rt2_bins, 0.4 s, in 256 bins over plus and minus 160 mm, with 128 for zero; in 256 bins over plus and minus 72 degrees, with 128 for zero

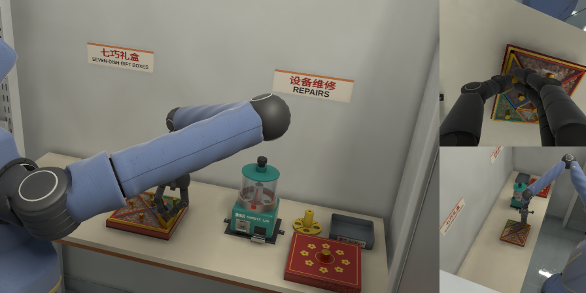R 668 -214 86, -5 10 -99, -37 92 11, 2, tips 0 -13 177, 15 10 178, -15 13 178. Base. Camera -620 -935 1012, 84 36 -41, 42 -90 8

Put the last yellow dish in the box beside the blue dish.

0 128 128 115 128 128 128 255 128 128 128 128 128 128 128 128 128 128 128 128
